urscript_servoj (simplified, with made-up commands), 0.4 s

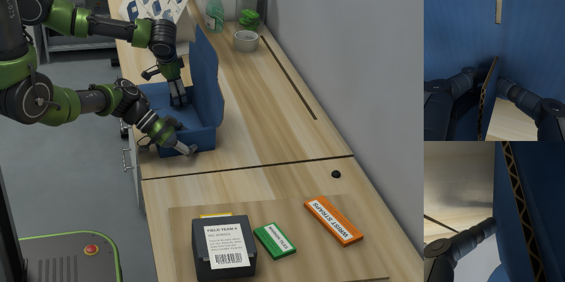R joints -47 -7 73 -60 -72 -8, 455 -35 26, 74 18 -64, -16 98 10, 8, tips 0 -4 140, 12 22 145, -12 21 144. L joints -8 -5 84 -31 -75 -67, 460 198 17, 24 -19 -95, -2 98 -21, 0, tips 0 8 141, 12 -6 142, -12 -5 145. Torso joints 731. Base. Camera 222 -1193 922, 19 78 -60, 98 -21 3
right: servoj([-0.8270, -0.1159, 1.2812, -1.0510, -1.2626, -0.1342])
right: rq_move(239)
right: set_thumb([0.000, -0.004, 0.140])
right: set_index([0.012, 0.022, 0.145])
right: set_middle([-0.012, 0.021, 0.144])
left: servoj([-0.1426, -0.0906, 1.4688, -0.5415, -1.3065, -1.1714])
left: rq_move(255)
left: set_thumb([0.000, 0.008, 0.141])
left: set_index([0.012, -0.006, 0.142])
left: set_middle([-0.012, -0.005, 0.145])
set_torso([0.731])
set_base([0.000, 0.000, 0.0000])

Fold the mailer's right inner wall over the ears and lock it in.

right: servoj([-0.8680, -0.0826, 1.2454, -1.0589, -1.3524, -0.1077])
right: rq_move(255)
right: set_thumb([0.000, 0.016, 0.130])
right: set_index([0.012, 0.008, 0.141])
right: set_middle([-0.012, 0.014, 0.142])
left: servoj([-0.1477, -0.0996, 1.4832, -0.5421, -1.3163, -1.1735])
left: rq_move(251)
left: set_thumb([0.000, 0.011, 0.141])
left: set_index([0.012, -0.009, 0.143])
left: set_middle([-0.012, -0.009, 0.145])
set_base([0.000, 0.000, 0.0007])
